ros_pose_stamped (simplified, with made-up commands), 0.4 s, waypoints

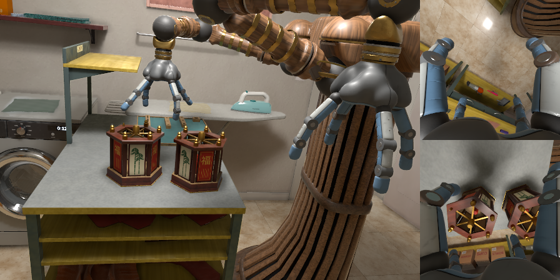R 639 74 248, 1 0 -100, -67 74 -1, 171, tips 0 -95 179, 141 0 162, 0 95 179, -146 0 158. L 201 656 339, 0 0 -100, 0 -100 0, 195, tips 0 110 179, 110 0 179, 0 -110 179, -110 0 179. Base. Camera 511 1218 544, -6 -94 -33, -99 2 10
right_pose: {position: {x: 0.6389, y: 0.0740, z: 0.2480}, orientation: {x: -0.358, y: 0.934, z: -0.003, w: 0.003}}
right_gripper: {position: 0.1706}
right_thumb: {thumb_x: 0.0000, thumb_y: -0.0954, thumb_z: 0.1793}
right_index: {index_x: 0.1413, index_y: 0.0003, index_z: 0.1617}
right_middle: {middle_x: 0.0000, middle_y: 0.0948, middle_z: 0.1791}
right_ring: {ring_x: -0.1457, ring_y: 0.0001, ring_z: 0.1579}
left_pose: {position: {x: 0.2014, y: 0.6564, z: 0.3394}, orientation: {x: 1.000, y: 0.000, z: 0.002, w: 0.001}}
left_gripper: {position: 0.1954}
left_thumb: {thumb_x: 0.0000, thumb_y: 0.1098, thumb_z: 0.1788}
left_index: {index_x: 0.1098, index_y: 0.0000, index_z: 0.1788}
left_middle: {middle_x: 0.0000, middle_y: -0.1098, middle_z: 0.1788}
left_ring: {ring_x: -0.1098, ring_y: 0.0000, ring_z: 0.1788}
base: {forward: 0.0000, left: 0.0000, turn_left: 0.000}

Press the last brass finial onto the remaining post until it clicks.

right_pose: {position: {x: 0.6513, y: -0.0052, z: 0.2254}, orientation: {x: -0.300, y: 0.954, z: -0.002, w: 0.008}}
right_gripper: {position: 0.1443}
right_thumb: {thumb_x: 0.0000, thumb_y: -0.0850, thumb_z: 0.1793}
right_index: {index_x: 0.1455, index_y: 0.0003, index_z: 0.1575}
right_middle: {middle_x: 0.0000, middle_y: 0.0762, middle_z: 0.1790}
right_ring: {ring_x: -0.1461, ring_y: 0.0002, ring_z: 0.1577}
left_pose: {position: {x: 0.2015, y: 0.6557, z: 0.3400}, orientation: {x: 1.000, y: 0.000, z: 0.002, w: 0.001}}
base: {forward: -0.0001, left: 0.0000, turn_left: 0.000}
